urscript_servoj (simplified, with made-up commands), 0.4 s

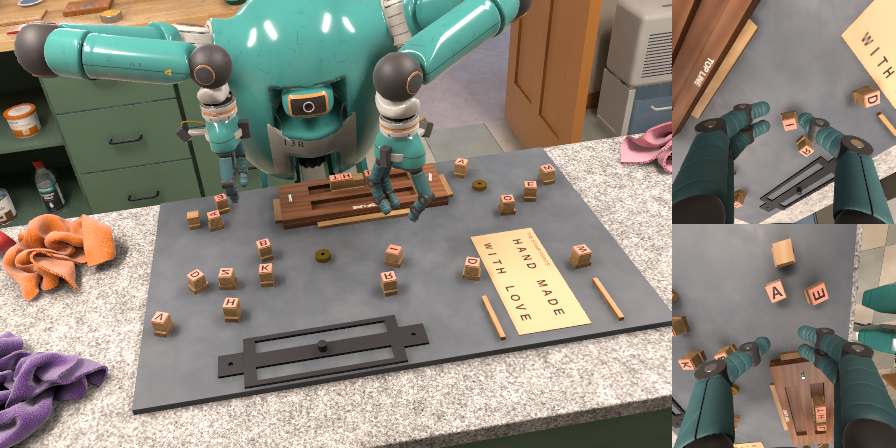R joints 131 76 -88 125 110 -83 -98, 405 -167 955, 0 0 -100, -99 13 0, 30, tips 0 -24 145, 12 23 146, -12 23 147. L joints 135 54 -100 86 -65 81 94, 555 112 961, 0 0 -100, 78 63 0, 31, tips 0 25 146, 12 -24 147, -12 -23 147. Torso joints 392. Base. Camera 1439 -65 1605, -80 6 -60, 14 99 -9
right: servoj([2.2840, 1.3281, -1.5437, 2.1864, 1.9165, -1.4441, -1.7080])
right: rq_move(194)
right: set_thumb([0.000, -0.024, 0.145])
right: set_index([0.012, 0.023, 0.146])
right: set_middle([-0.012, 0.023, 0.147])
left: servoj([2.3588, 0.9443, -1.7421, 1.4950, -1.1315, 1.4165, 1.6408])
left: rq_move(192)
left: set_thumb([0.000, 0.025, 0.146])
left: set_index([0.012, -0.024, 0.147])
left: set_middle([-0.012, -0.023, 0.147])
set_torso([0.392])
set_base([0.000, 0.000, 0.0000])

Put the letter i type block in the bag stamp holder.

right: servoj([2.2057, 1.6012, -1.5446, 2.2736, 1.8793, -1.4683, -2.0730])
right: set_thumb([0.000, -0.023, 0.145])
left: servoj([2.3163, 0.8197, -1.7730, 1.3407, -1.1360, 1.3712, 1.8392])
left: set_index([0.012, -0.023, 0.147])
left: set_middle([-0.012, -0.023, 0.146])
set_base([0.000, 0.000, -0.0002])
